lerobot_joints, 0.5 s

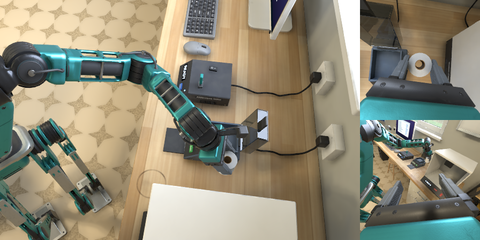R joints 35 38 -2 128 -69 81 -46, 341 -104 371, 5 95 -29, 91 8 41, 94. L joints 23 60 -6 96 -139 90 45, 487 530 157, 39 32 -86, 64 -77 0, 54. Torso joints 166. Camera 632 230 954, -36 30 -88, 61 79 2
{"right_j1.pos": 34.9, "right_j2.pos": 38.1, "right_j3.pos": -1.9, "right_j4.pos": 128.5, "right_j5.pos": -69.0, "right_j6.pos": 80.8, "right_j7.pos": -46.3, "right_grip.pos": 100, "left_j1.pos": 23.0, "left_j2.pos": 59.9, "left_j3.pos": -5.8, "left_j4.pos": 96.2, "left_j5.pos": -139.3, "left_j6.pos": 89.7, "left_j7.pos": 44.7, "left_grip.pos": 58, "t1.pos": 166.2}

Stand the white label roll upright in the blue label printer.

{"right_j1.pos": 34.9, "right_j2.pos": 38.1, "right_j3.pos": -1.9, "right_j4.pos": 128.5, "right_j5.pos": -69.0, "right_j6.pos": 80.8, "right_j7.pos": -46.3, "right_grip.pos": 100, "left_j1.pos": -4.2, "left_j2.pos": 64.0, "left_j3.pos": 18.9, "left_j4.pos": 101.5, "left_j5.pos": -136.4, "left_j6.pos": 87.5, "left_j7.pos": 46.7, "left_grip.pos": 50, "t1.pos": 166.1}
